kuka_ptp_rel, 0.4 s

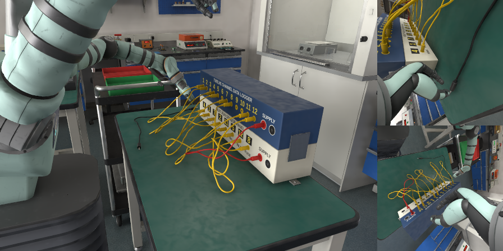R joints 154 56 -100 76 -81 101 97, 503 -99 452, 45 -38 -80, 0 90 -43, 9, tips 13 24 104, 13 54 105, 6 37 62. L joints 93 76 -106 60 -37 49 49, 654 451 43, 49 23 -84, -19 97 15, 8, tips 13 -25 105, 13 -54 105, 5 -36 63. Torso joints 178. Base. Camera 218 -733 458, 31 87 -39, 94 -34 -1

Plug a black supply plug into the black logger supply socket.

R: PTP_REL {A1 0.04, A2 0.00, A3 0.01, A4 0.04, A5 0.00, A6 0.01, A7 0.05}
R: GRIP(8.7)
L: PTP_REL {A1 0.11, A2 -1.18, A3 -1.68, A4 0.96, A5 -1.80, A6 -3.17, A7 2.81}
L: GRIP(8.9)
